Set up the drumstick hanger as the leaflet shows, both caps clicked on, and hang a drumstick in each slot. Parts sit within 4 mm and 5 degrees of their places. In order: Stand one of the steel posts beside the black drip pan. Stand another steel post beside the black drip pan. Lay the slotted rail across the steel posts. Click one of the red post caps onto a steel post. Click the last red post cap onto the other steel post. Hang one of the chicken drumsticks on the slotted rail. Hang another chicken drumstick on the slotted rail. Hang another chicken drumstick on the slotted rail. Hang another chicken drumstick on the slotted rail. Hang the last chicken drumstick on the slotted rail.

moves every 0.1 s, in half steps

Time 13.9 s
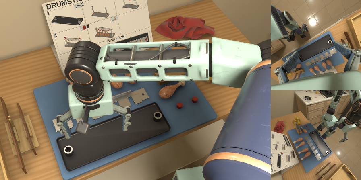C555 R487687345504600499401504485138e570603334

hold
hold
R501502506500496500500
R503506517501492497500
R503512528501488497500
R503516537500482496500
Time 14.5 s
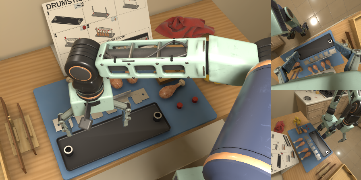C555 R488689350506600499403505478138e569603335

R508518546500476496500e489506529
R510522557500470496500e492508537
R514524568499466494500e491510540
R518526571498464492500e492512542
R522528577496460493500e498514548
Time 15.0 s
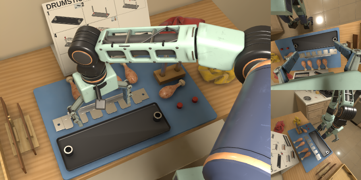C555 R492695367512599500415510449138e567606345

R527528586494456494500e502516555
R534528589493454495500e508516558
R538528593492452498500e516518563
R544526595490450499500e524520565
R547524593491448501500e532522562
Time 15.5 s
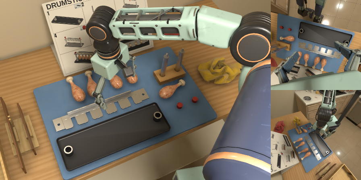C555 R502702392515599498446506416138e570610361

R554522596489448502500e542524564
R559520593490450503500e549524560
R561516589491450505500e555524554
R562512586493452509500e561524548
R565510583496454509500e564524541
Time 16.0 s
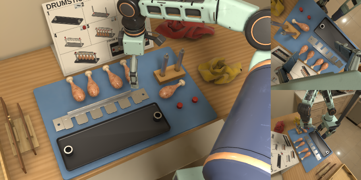C555 R519707416511599495491496401138e584617377

R568508576498456508500e567524535
R569504571498460508500e566524529
R566502566498464508500e563524521
R562500559501468509500e560522516
R558498552502472508500e557518511
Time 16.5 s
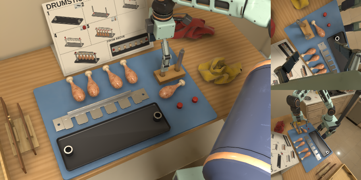C555 R537708434504600497526496404138e602624385

R553496543504476507500e551516505
R546498535505480504500e543514503
R538498526504484502500e533512501
R530498520502488503500
R516498511501494502500
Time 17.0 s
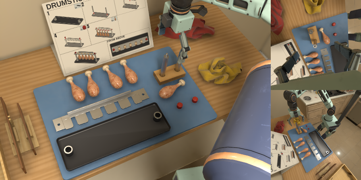C555 R548707442500600500542500409138e613628386

R507498505
R501500502
R500500500500500500500
R500500500
R500500500500500500460
R496508500500500500460
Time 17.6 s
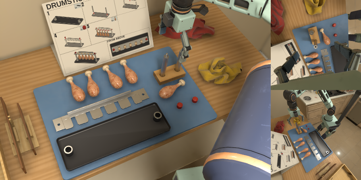C555 R548707443500600500542500409138e614628385

R488520500500500500460
R485534497500500500460
R485542497500500500460
R490546499500500500460
R496550500500500500460
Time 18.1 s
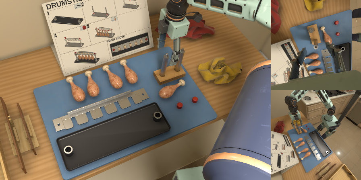C555 R545716442500600499542500409075e612631389

R498542501500500500465e505516513
R500532500e506514510
R500520500e503508505
Re503502501
hold
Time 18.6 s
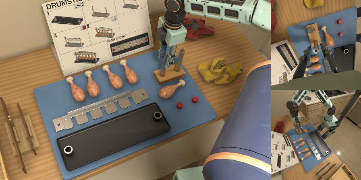C555 R545723442500600499542499409040e613633391

R500500500500500500460
hold
hold
hold
hold
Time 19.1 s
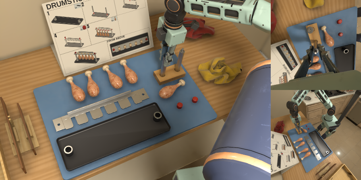C555 R545724442500600500542500409019e613633391

hold
hold
hold
R502482499
R501460497
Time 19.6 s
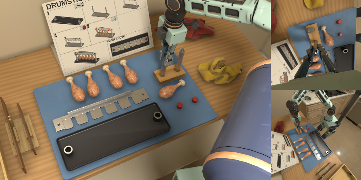C555 R545721442500600499542499409019e613633391

R499444491
R497442483
R496454461
R491470438e511470463
R489482418e512468458
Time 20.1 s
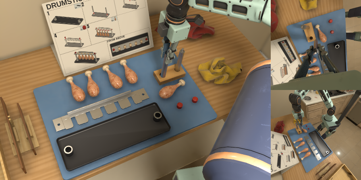C555 R543709432500600500542500409019e613625383

R486492409500500500500e509466453
R486498404e507464452
R486500401e504466451
R487500403e503472454
R488500408
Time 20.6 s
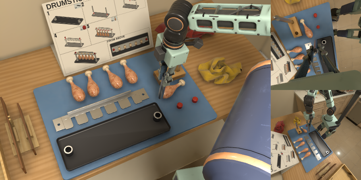C555 R539709405500600501542501409019e615616369

R490506420
R491514438
R494518462
R497518483
R499512494
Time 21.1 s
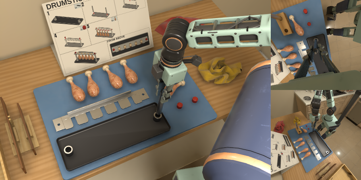C555 R538713393500600500542500409019e615612363

hold
hold
hold
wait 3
R500504500
R500508500
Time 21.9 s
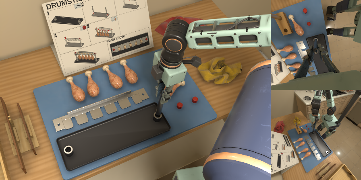C555 R538714393500600500542500409019e614612364

R500512500
R500514500501500502500
R500514500
R503516501
R500518500
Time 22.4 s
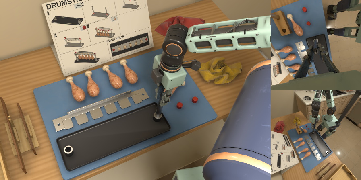C555 R538717393499600500542501409019e614613364

R498522501
R500524500
R500524500
R500520500
R500514500
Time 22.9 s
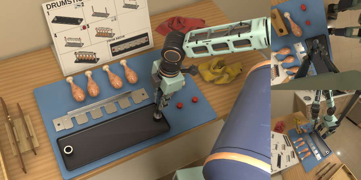C555 R538724393499600500542501409019e612614367

hold
hold
R500504500500500500517
hold
hold
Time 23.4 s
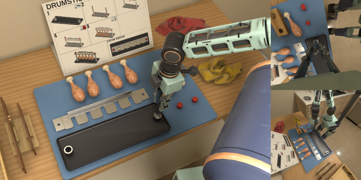C555 R538724394499600501542501409031e612614367

hold
hold
hold
R500488500
R500466500
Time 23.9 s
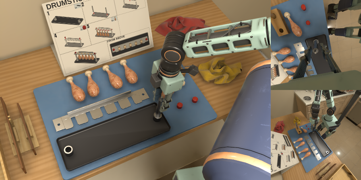C555 R538722393499600501542501409036e612613367

R502444503
R505430509
R510434524
R517450545
R526470568499500498504
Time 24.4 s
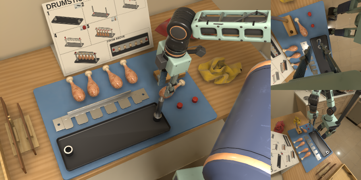C555 R541707401499600501542501409036e617613362

R534490586e514524536
R538500596
R540504600
R539502598
R541502601
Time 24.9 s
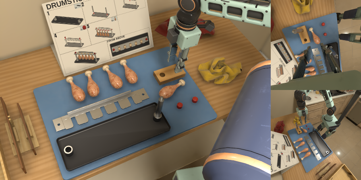C555 R550706424499600500542500409040e620620373

R540502600
R538502596502500499500e502540547
R531502581
R525504566
R516500544
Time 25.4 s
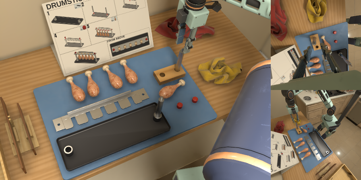C555 R560707449500600499542499409040e620630385

R507500519
hold
hold
hold
hold
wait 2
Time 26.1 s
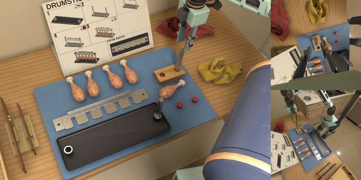C555 R560707450500600500542500409040e620631385

R500520500
R502540499
R502556499
R499560498
R499554498
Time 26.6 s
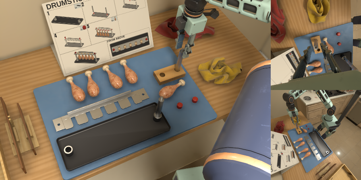C555 R561718450500600500542500409040e621633388

R500538500e507518512
R502522499
hold
R500500500
R500500500500500500460
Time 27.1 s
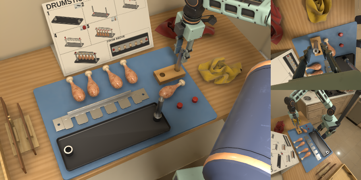C555 R561723450500600500542500409040e622636389

hold
hold
hold
hold
hold
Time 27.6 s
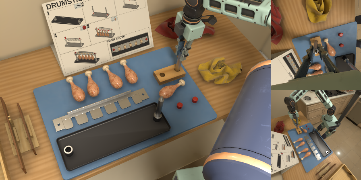C555 R561723450500600500542500409019e622636389

hold
hold
R500480500
R499458498
R492442491
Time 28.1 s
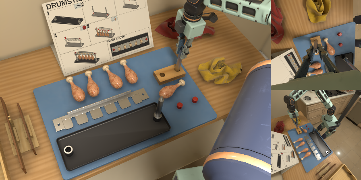C555 R561719450500600500542500409019e621634388

R481440483
R462454467
R446472451e480478489
R433488437e476480491
R425496431e470480492
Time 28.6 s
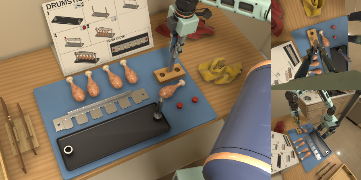C555 R549709439500600501542500409019e616627384

R421498428
R424500429
R423500427
R421500428
R420500426e454492501
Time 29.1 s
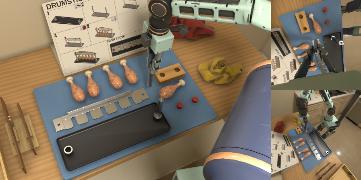C555 R528709419500600500542500409019e605622381

R421498428e453496502
R423498427e447494501
R423500427e444494500
R424500429
R423500427
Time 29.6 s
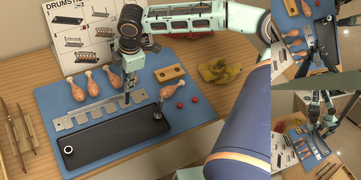C555 R506709400500600500542500409019e590620381

R424500429
R421498428
R421498428e432512498
R423500427
R425500431
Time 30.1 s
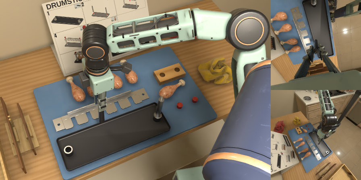C555 R485709380501600501542500409019e570622380

R421500428
R421500428
R424502429
R434506439e435526485
R452514454
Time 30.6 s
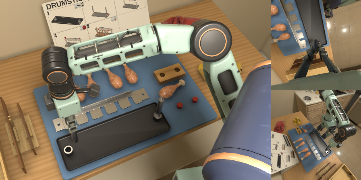C555 R464710361501600501542500409019e550628375

R469520472
R484520484
R494512494
hold
hold
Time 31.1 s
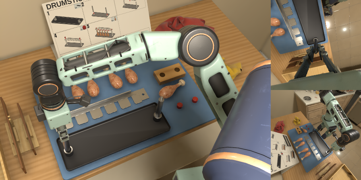C555 R460714357500600500542501409019e545630374

hold
R500498500
hold
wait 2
R501504502
R501508502
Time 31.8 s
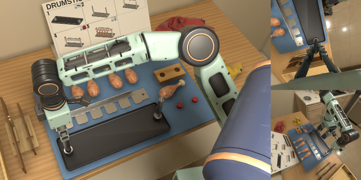C555 R460714357500600500542500409019e545630374

R500510500
R500510500
R500512500
R500514500
R500518500
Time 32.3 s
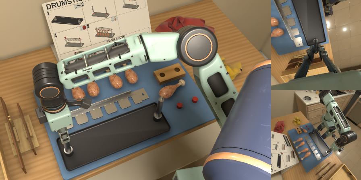C555 R460718357500600500542500409019e544631375

R500522500
R500524500501500502500
R500522500
R500518500
R500512500
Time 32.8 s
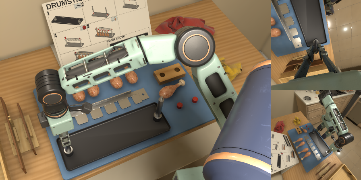C555 R460724357499600501542501409019e543633375

R500506500
hold
hold
R500504500500500500517
hold
hold
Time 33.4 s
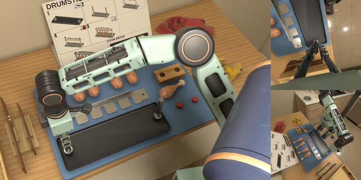C555 R460724357499600501542501409029e543633375

hold
hold
hold
R500488500
R502468499
R501446502e511488496
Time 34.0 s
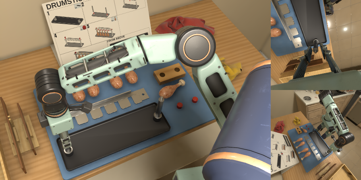C555 R460721357499600501542501409036e544632375

R502430508
R509432523
R518448538
R525472559
R533496576
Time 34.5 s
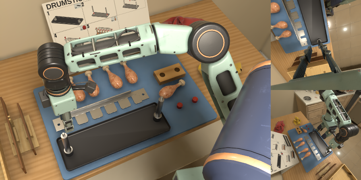C555 R463706365499600501542501409036e551627375

R536520581499500498500
R536538581e532514539
R533554576500500500486e529520541
R531562572500500500500e524522537
R532564570e520524535
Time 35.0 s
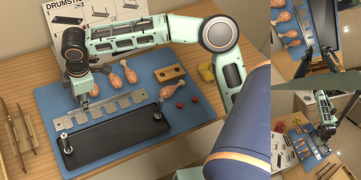C555 R473717387499600500542500409022e559631385

R532564570e519526533
R532566570e519530533
R531564568
R527556558
R521544548
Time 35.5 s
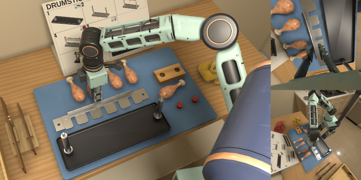C555 R481735405500600500542500409022e565639394

R511526531
R505512513
hold
hold
hold
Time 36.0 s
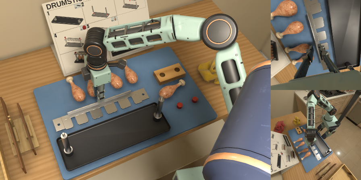C555 R483738409499600500542500409022e565641395

R500500500499500498500
hold
hold
hold
R502512499
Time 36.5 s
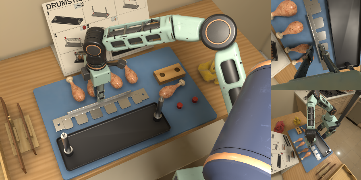C555 R483738409500600500542500409022e565641395

R502526499
R502534499
R501538497
R500532500
R500522500
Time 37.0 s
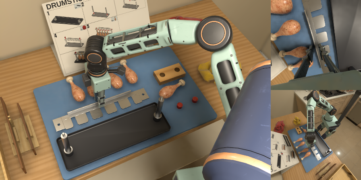C555 R483747408500600500542500409022e563644397

R500510500
hold
R500500500
R500500500501500502478
hold
hold
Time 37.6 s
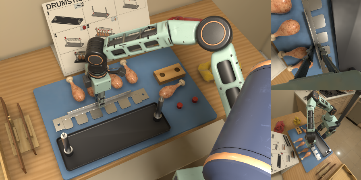C555 R483748408500600500542500409014e563644397

hold
hold
hold
hold
hold
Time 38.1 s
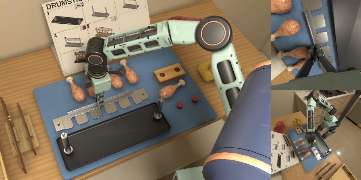C555 R483748408500600500542500409003e564644397

R502484499e504496500
R502464496e510486497
R506440490e514472487
R508422482e517462478
R512412472e522454473
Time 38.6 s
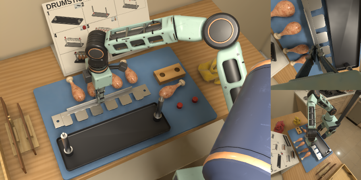C555 R484737406499600500542501409003e567638394

R516406465499500498500e526450469
R517404462e525450464
R517406462e525454464
R518412459e525456464
R521424457e525460464
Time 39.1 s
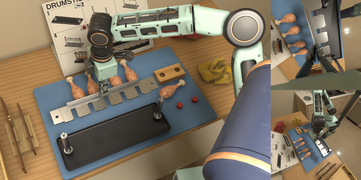C555 R489712396500600501542501409003e574625385

R522446455
R521466453
R520482458
R516490468
R509498483
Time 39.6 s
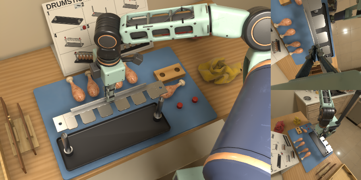C555 R494703385500600501542501409003e580617377

R501500495
hold
hold
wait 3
R502502496
R503506494
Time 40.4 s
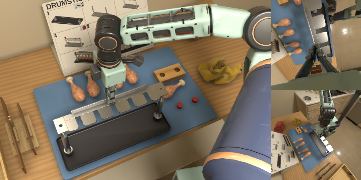C555 R494704384500600500542500409003e580617377

R504510491
R506514490
R506514490
R504512491
R501512495
